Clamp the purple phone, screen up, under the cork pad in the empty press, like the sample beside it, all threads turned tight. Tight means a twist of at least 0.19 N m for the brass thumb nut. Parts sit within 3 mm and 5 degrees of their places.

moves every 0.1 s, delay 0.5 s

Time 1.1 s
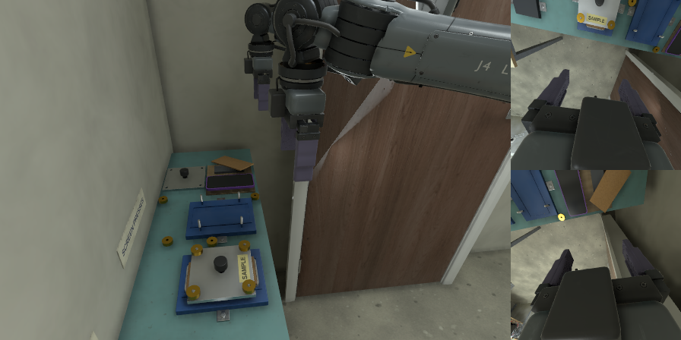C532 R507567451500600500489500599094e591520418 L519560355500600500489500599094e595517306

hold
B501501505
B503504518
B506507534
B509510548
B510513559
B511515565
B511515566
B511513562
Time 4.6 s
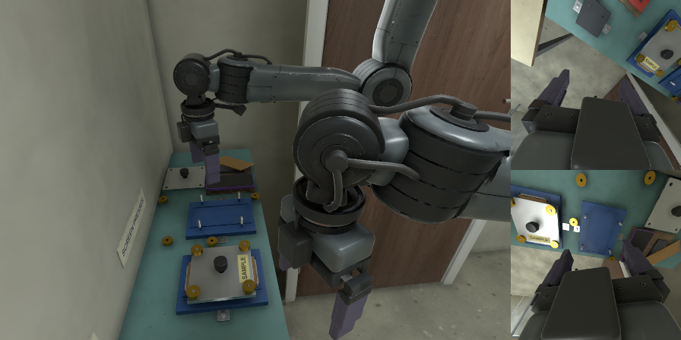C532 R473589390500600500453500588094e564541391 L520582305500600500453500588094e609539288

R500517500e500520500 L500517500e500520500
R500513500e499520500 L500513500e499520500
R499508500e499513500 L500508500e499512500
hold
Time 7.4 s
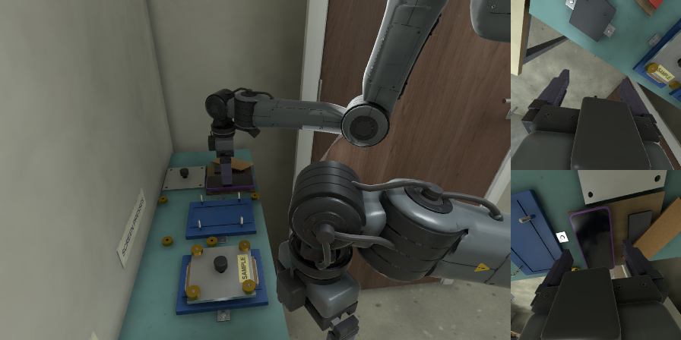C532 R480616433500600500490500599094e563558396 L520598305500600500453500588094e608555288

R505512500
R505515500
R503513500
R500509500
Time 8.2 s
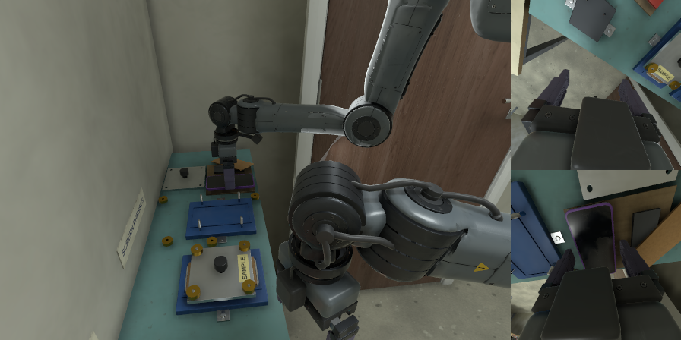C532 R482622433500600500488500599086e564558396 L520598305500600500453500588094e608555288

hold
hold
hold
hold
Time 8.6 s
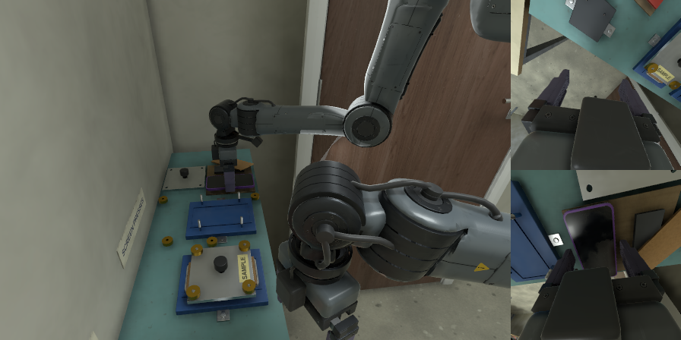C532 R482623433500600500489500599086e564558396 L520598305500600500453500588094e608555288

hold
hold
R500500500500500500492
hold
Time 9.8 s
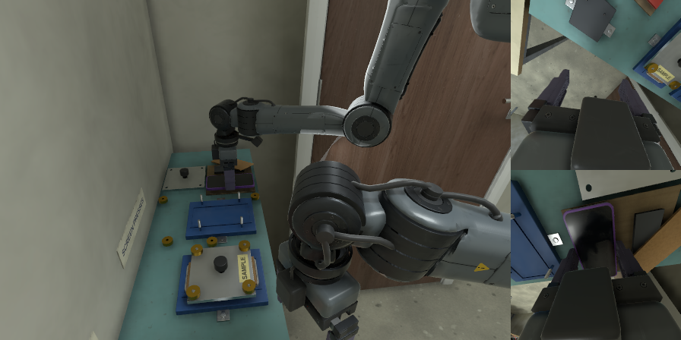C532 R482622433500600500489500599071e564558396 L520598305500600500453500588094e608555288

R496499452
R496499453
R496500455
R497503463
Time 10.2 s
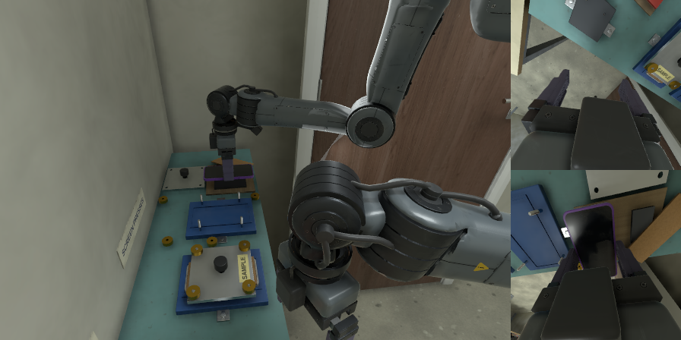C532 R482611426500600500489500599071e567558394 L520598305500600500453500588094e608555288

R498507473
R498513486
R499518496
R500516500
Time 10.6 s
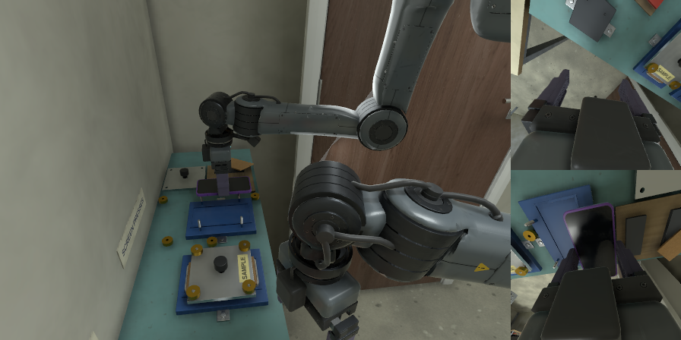C532 R480611405500600500489500599071e570558393 L520598305500600500453500588094e608555288

R500511500
R499506500
hold
R500500501
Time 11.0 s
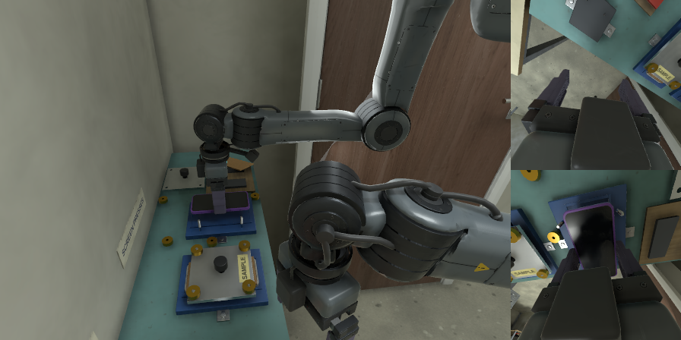C532 R479616395500600500489500599071e569558392 L520598305500600500453500588094e608555288

hold
hold
hold
R500503500
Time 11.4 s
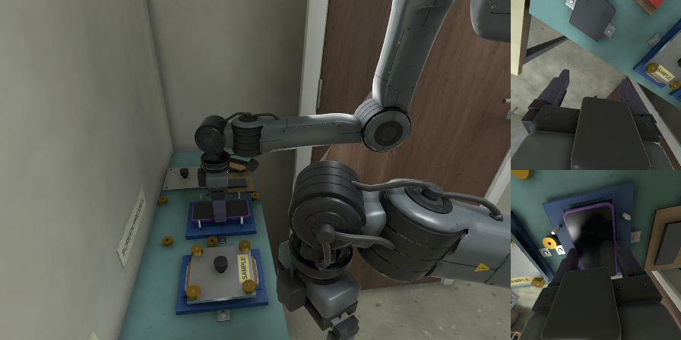C532 R479620395500600500488500599071e569558392 L520598305500600500453500588094e608555288

R500506500
R500507500
R500505500
R500503500
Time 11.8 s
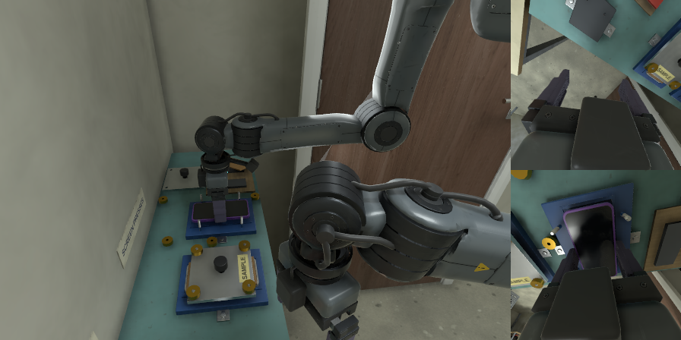C532 R479620395500600500488500599071e569558392 L520598305500600500453500588094e608555288

hold
hold
R500501500500500500517
hold
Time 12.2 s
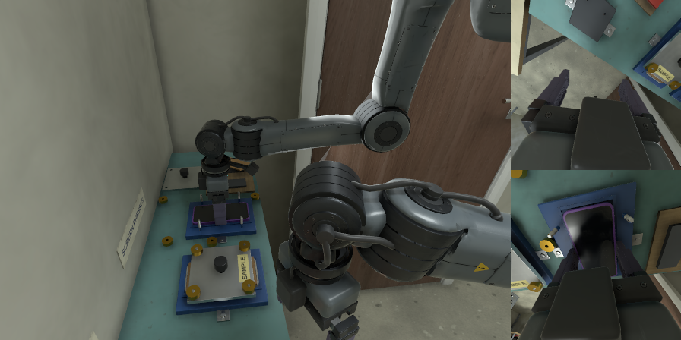C532 R479623395500600500488500599071e569558391 L520598305500600500453500588094e608555288

hold
hold
hold
hold
L500500500
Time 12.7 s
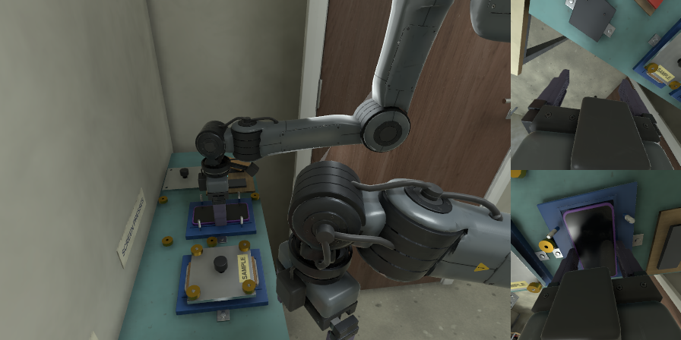C532 R479623395500600500488500599071e569558391 L520598305500600500453500588094e608555288

hold
hold
R500493500
R500486502
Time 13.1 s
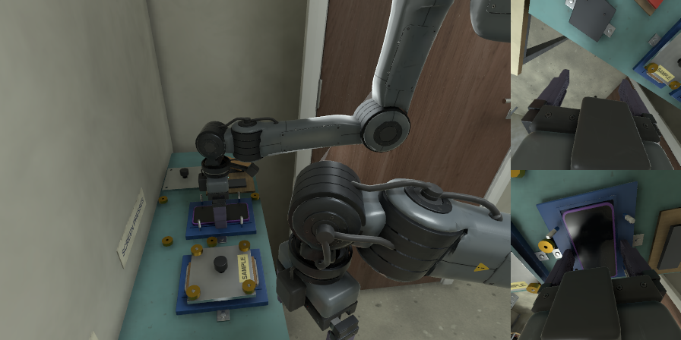C532 R479624395500600500488500599088e569558391 L520598305500600500453500588094e608555288

R500478509499503500500
R500473519499506500500
R501482533498511499500
R501494546497515499500
R502500551497516499500
R502500551497516499500
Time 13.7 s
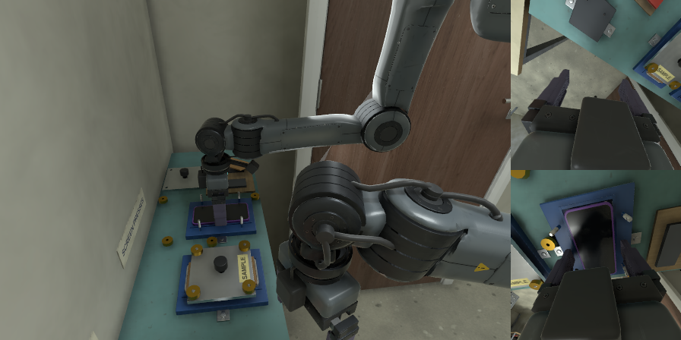C532 R479619396500600500489500599088e569558392 L520598305500600500453500588094e608555288

R501500551497516499500
R501500552497516499500
R501500552498517498500
R501500552498517498500
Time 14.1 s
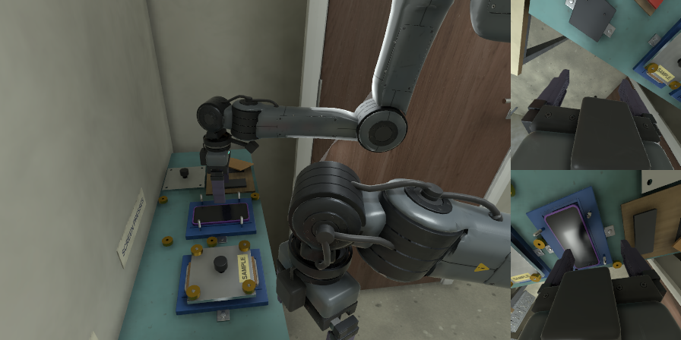C532 R480613412501600496508504600088e566558391 L520598305500600500453500588094e608555288

R501499552497516498500
R501500550497516498500
R501502546498515498500
R502505539499512498500
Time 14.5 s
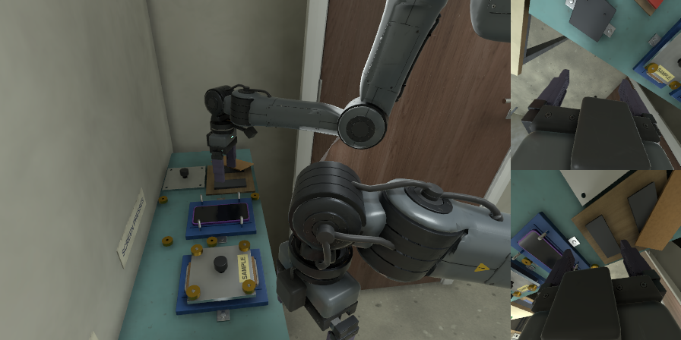C532 R480613435501600490532509594088e557557395 L520598305500600500453500588094e608555288

R501509522499507498500
R501511506
R501508499
R500504499
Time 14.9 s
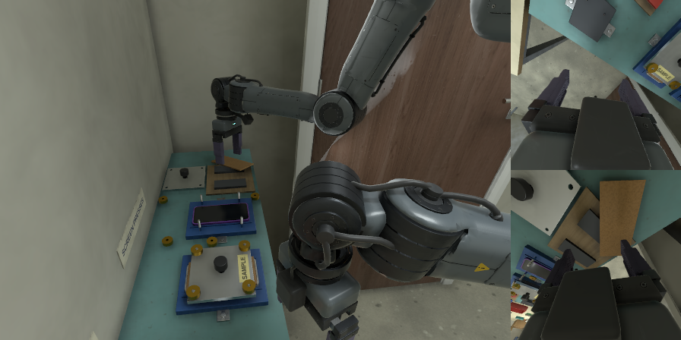C532 R481613458501599485555512582088e546552407 L520598305500600500453500588094e608555288

R500501500
hold
hold
hold
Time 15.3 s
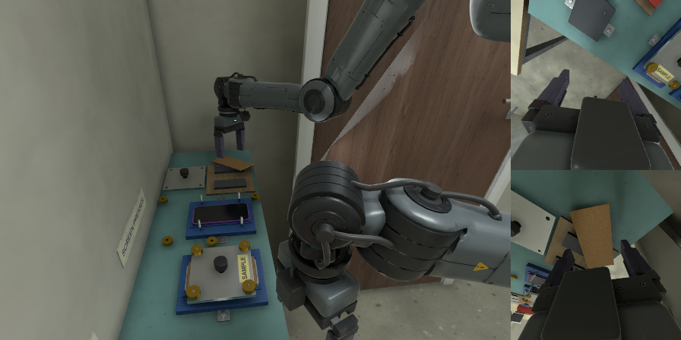C532 R481617466502599484563512577088e543550411 L520598305500600500453500588094e608555288

hold
R502503498500500500495
R503507496
R504512494500501500500
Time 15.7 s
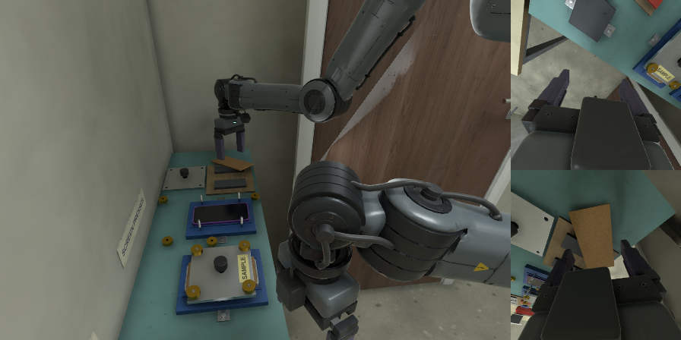C532 R481617466502599484563512577088e543550411 L520598305500600500453500588094e608555288

R504514494
R503512496
R501509498
hold
hold
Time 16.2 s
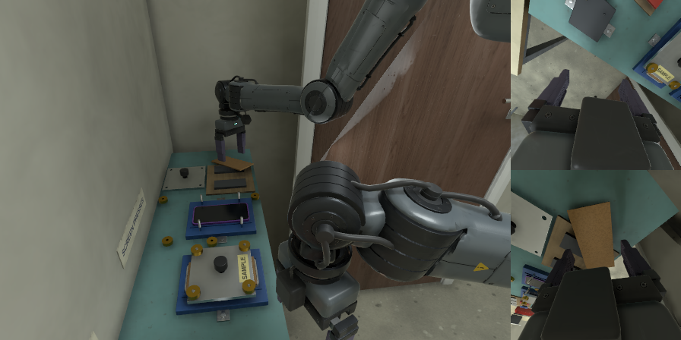C532 R482620464502599484563511577084e544551409 L520598305500600500453500588094e608555288

R500500500500500500482
hold
hold
hold
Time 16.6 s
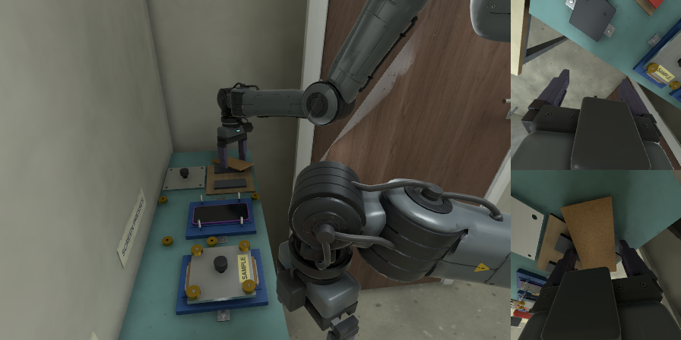C532 R483624463502599484563512577083e544551409 L520598305500600500453500588094e608555288

hold
R500500500500500500493
hold
hold
R500495500
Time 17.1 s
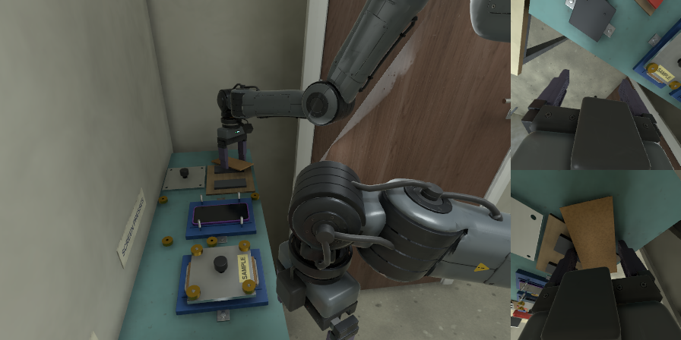C532 R483625463502599484563512577069e544551408 L520598305500600500453500588094e608555288

R500487500
R500476497500499500500
R500469491501497500500
R499477475502492501500
R499490459502486502500
R499498450502483502500
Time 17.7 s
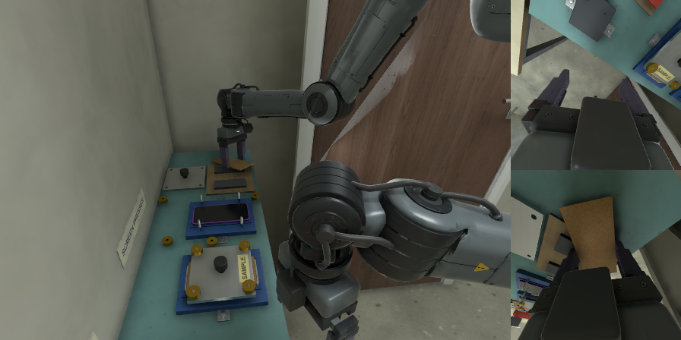C532 R483623463501599484563512577069e545552408 L520598305500600500453500588094e608555288

R499500450502483502500
R498500452503484502500
R498500451503484502500
R499501450502484502500
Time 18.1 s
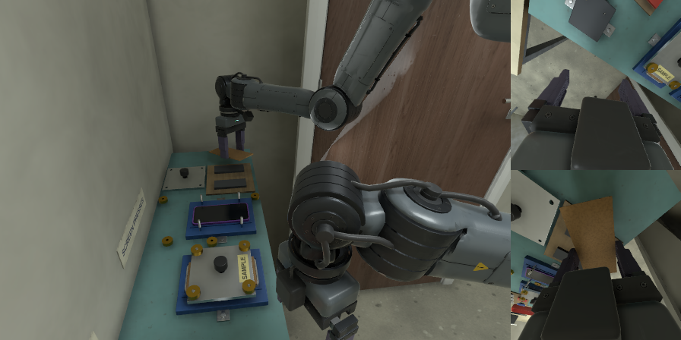C532 R483612455501599487556510582069e552555402 L520598306500600500453500588094e608555288

R499501451502484502500
R498500452503483501500
R498500452503483501500
R499500455502485501500
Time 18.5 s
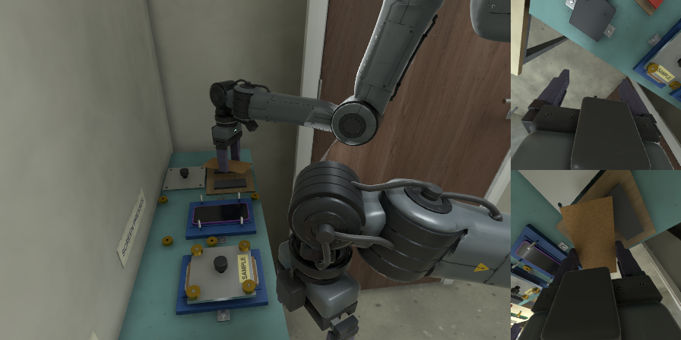C532 R482612433501600492533507594069e562558393 L520598305500600500453500588094e608555288

R499501459502487501500
R499507472501491501500
R499514486500495500500
R500516494
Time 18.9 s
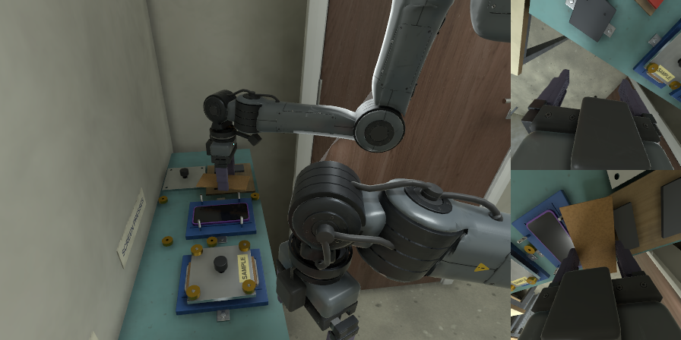C532 R482612411501600497507503600069e570558391 L520598305500600500453500588094e608555288

R500513498500499500500
R500507501
R500502501
hold
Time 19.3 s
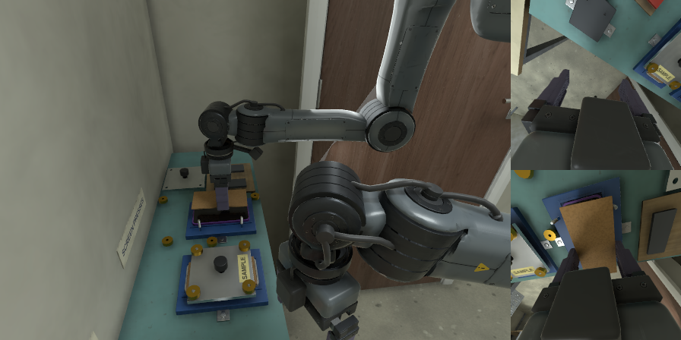C532 R481614396500600499490501600069e572558391 L520598305500600500453500588094e608555288

R500501500
hold
hold
hold
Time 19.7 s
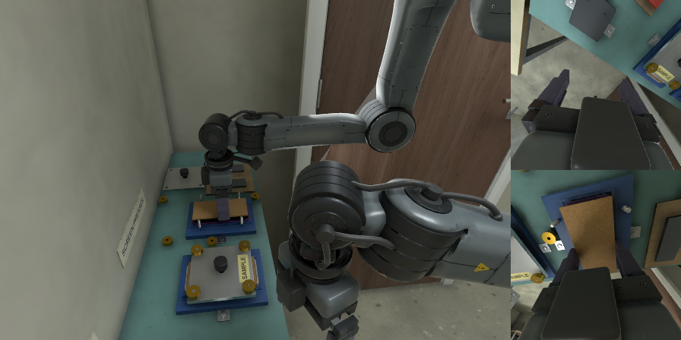C532 R481619395500600499489501599069e571558391 L520598305500600500453500588094e608555288

R500503500
R501506501
R501506501
R500506500
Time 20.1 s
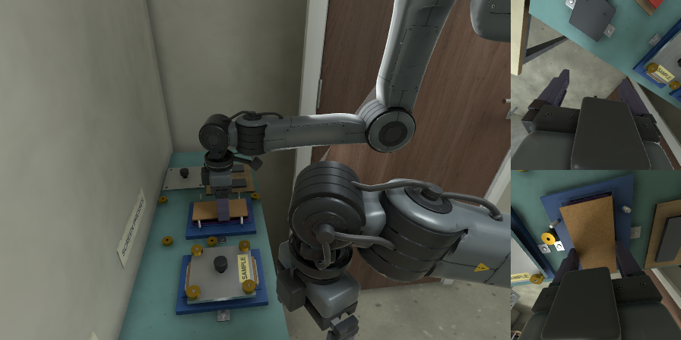C532 R481619395500600499489501599069e571558391 L520598305500600500453500588094e608555288

hold
hold
hold
R500501500500500500511
hold
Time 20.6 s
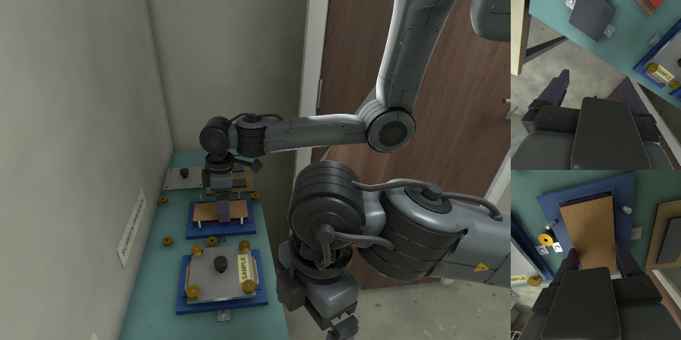C532 R482622395500600499489501599069e571558391 L520598305500600500453500588094e608555288

hold
hold
hold
hold
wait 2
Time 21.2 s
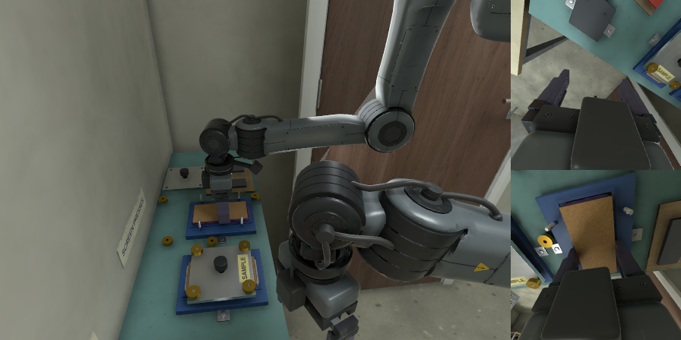C532 R481622395500600500489500599071e571558391 L520598305500600500453500588094e608555288

R500494500
R500487501500500500476
R495480507
R489477516
R480484527
R474495536
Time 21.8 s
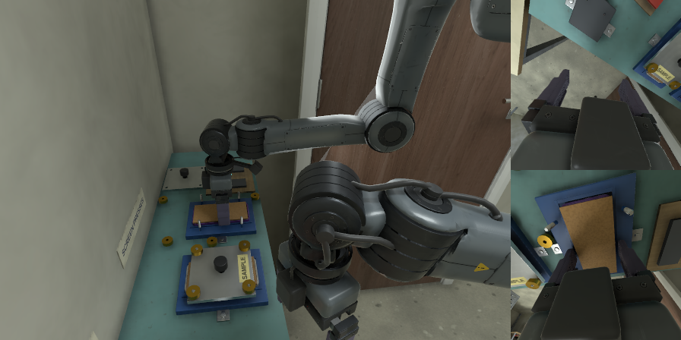C532 R481622395500600500489500599080e571558391 L520598305500600500453500588094e608555288

R472499541
R471499541
R471500541
R471500541
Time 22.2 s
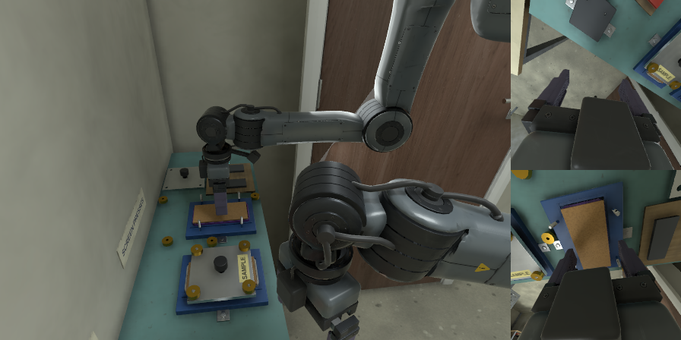C532 R478613400500600499489500599067e567558392 L520598305500600500453500588094e608555288

R471500541
R472500540
R474500537
R478500533
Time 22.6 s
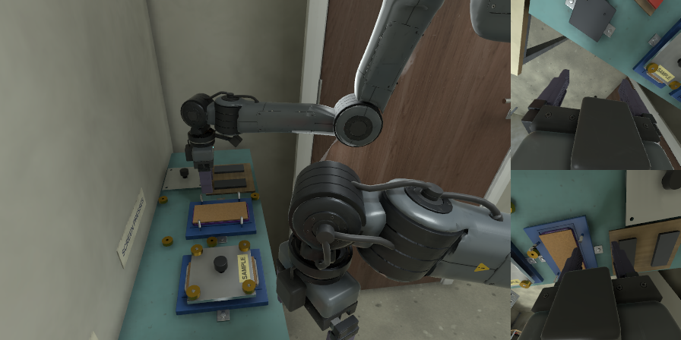C532 R466613418500600499489501599056e551555397 L520598305500600500453500588094e608555288

R486503521
R493505510
R498505503
hold
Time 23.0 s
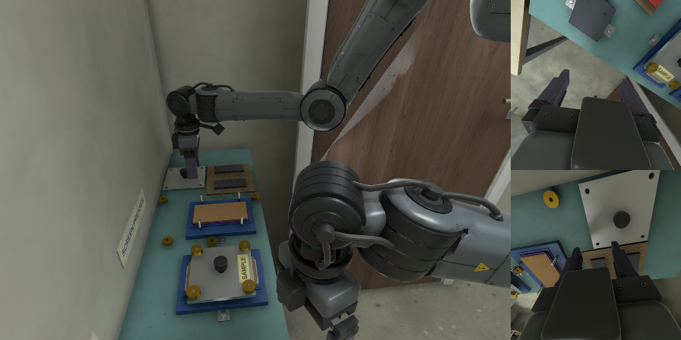C532 R453613436500600499489501599056e535548406 L520598305500600500453500588094e608555288

R499500500
hold
hold
R498503500501500500486
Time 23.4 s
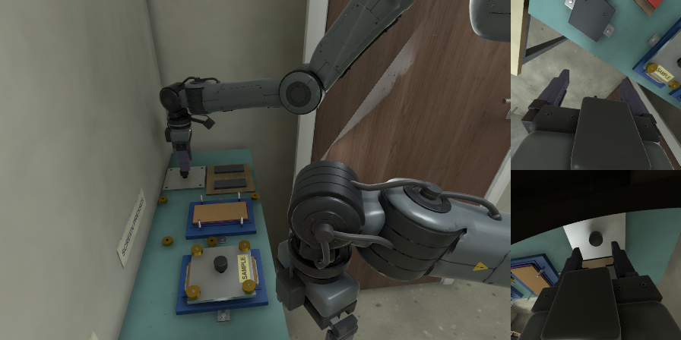C532 R448615444500600499489501599056e530544410 L520598305500600500453500588094e608555288

R495507500
R494511500
R494514500
R497513499
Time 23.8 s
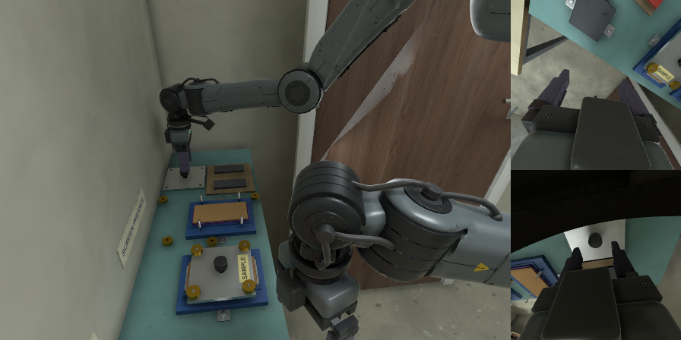C532 R447615444500600500489500599056e530544410 L520598305500600500453500588094e608555288

R499509500
R500505500
hold
hold
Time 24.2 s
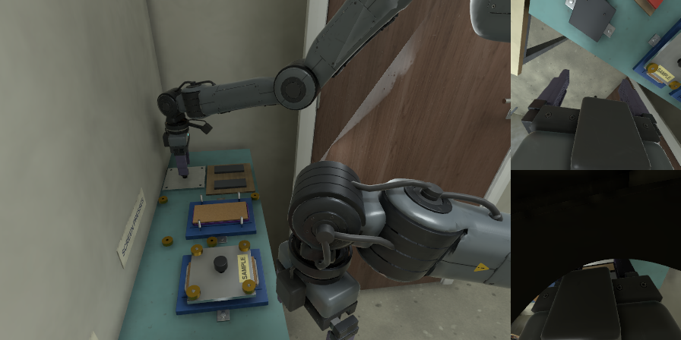C532 R445620444500600500489500599056e526541412 L520598305500600500453500588094e608555288

R500500500500500500460
R500501500500500500460
R500501500500500500472
hold
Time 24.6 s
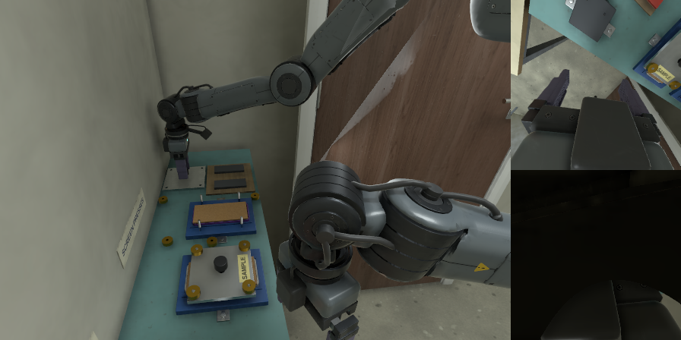C532 R445622444500600500489500599042e525540412 L520598305500600500453500588094e608555288

hold
hold
R501494500
R501486500
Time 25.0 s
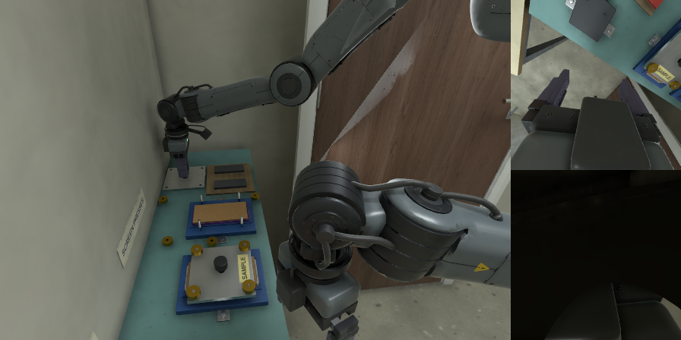C532 R445622444500600500489500599027e525540412 L520598305500600500453500588094e608555288

R502472499
R504462495
R514470480
R525485465
R531496457
R530499457
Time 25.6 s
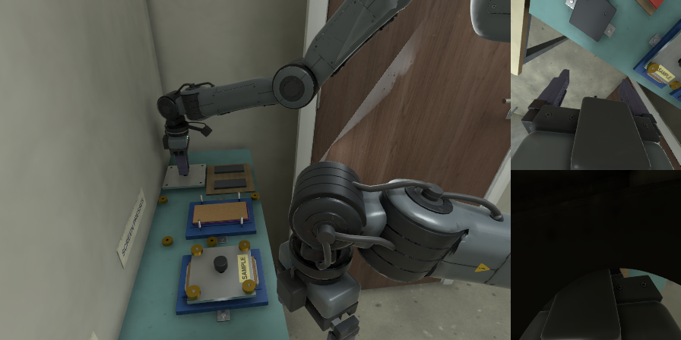C532 R445616444500600501489500599027e528542411 L520598305500600500453500588094e608555288

R529499457
R529499457
R530499457
R529499457
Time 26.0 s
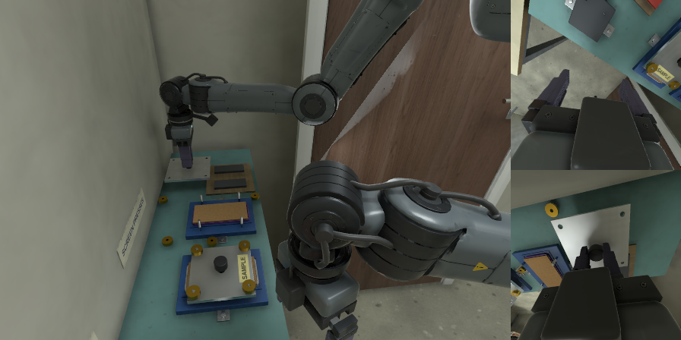C532 R455608430500600501489499599027e541551402 L521598305500600500453500588094e608555288

R527499460
R524500465
R516502477
R508503488
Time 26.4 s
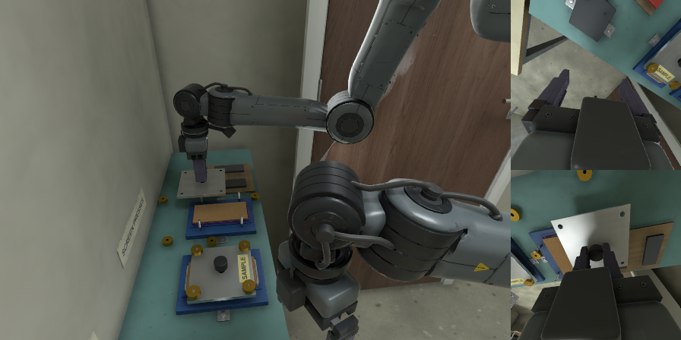C532 R468607411500600501489499599027e557557395 L520598305500600500453500588094e608555288

R502502496
R500501499
hold
hold
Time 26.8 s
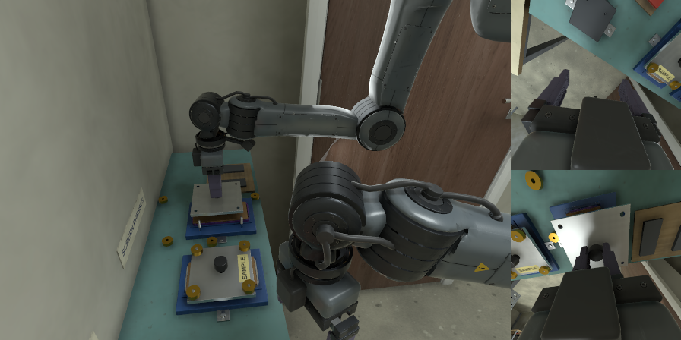C532 R479608396500600501489499599027e569558393 L521598305500600500453500588094e608555288

hold
hold
hold
hold
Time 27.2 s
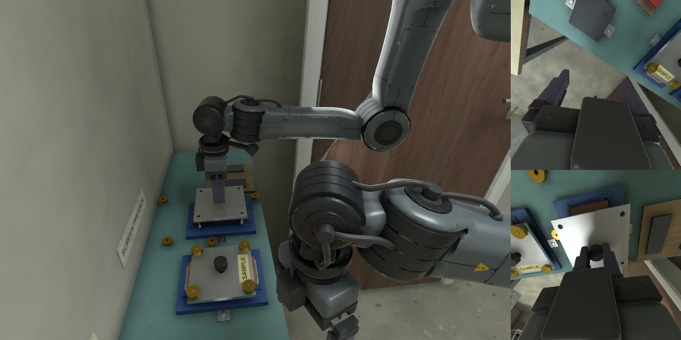C532 R479609395500600500489500599027e570558392 L520598305500600500453500588094e608555288

hold
R499500500
R498502500
R499504500
R499503500
R500501500
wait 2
R500505500
